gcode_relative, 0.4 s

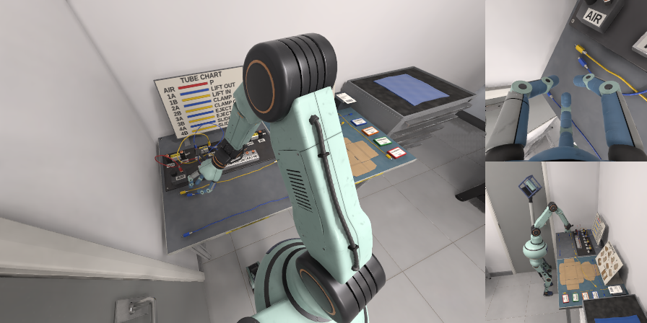R 409 254 109, -1 69 -72, 0 -72 -69, 28, tips 0 -22 147, 19 11 146, -19 11 147. Base. Head -20 53. Camera 38 184 709, 56 -21 -80, -34 -94 0

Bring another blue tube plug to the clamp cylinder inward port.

G91 G1 X-3.3 Y7.7 Z-40.6 A3.4 B0.2 C-11.2 S27.8
